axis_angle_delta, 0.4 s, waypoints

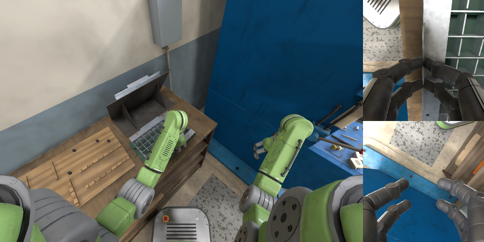R 384 -410 107, 0 0 -100, 22 97 0, 40, tips 18 -28 146, 18 28 147, -18 28 147, -18 -28 147. L 445 29 70, 1 1 -100, 72 70 1, 0, tips 18 5 145, 18 -6 146, -18 -6 146, -18 5 145. Base. Head 0 53. Camera 97 8 778, 60 0 -80, 0 -100 0

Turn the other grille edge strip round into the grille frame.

right position: 0.0 0.0 0.0; gripper: 4.0; thumb: 0.0 0.0 0.0; index: 0.0 0.0 0.0; middle: 0.0 0.0 0.0; ring: 0.0 0.0 0.0
left position: 0.0 0.0 -0.8; rotation: -0.92 0.18 0.35 0.3; thumb: 0.0 -2.8 -1.9; index: 0.0 3.9 -3.0; middle: 0.0 3.9 -3.0; ring: 0.0 -3.9 -3.0
